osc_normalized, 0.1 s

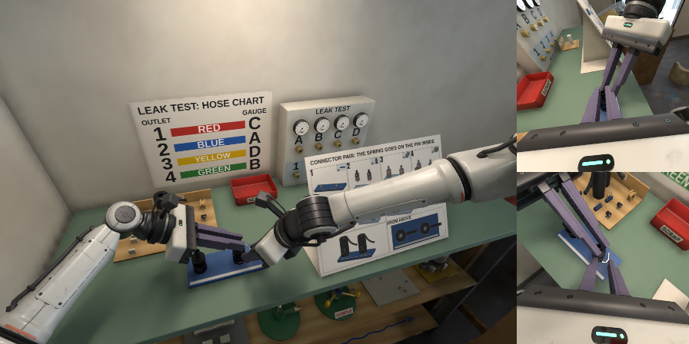R 535 -92 49, 43 36 -82, 64 -77 0, 24. L 549 -61 82, 2 -86 -52, -100 -3 0, 12. Base. Camera 156 -20 557, 80 -19 -56, -23 -97 0

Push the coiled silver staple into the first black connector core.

[0.002, 0.005, 0.000, 0.000, 0.000, 0.000, 0.71, 0.000, 0.000, 0.000, 0.000, 0.000, 0.000, 0.87, 0.000, 0.000, 0.000]
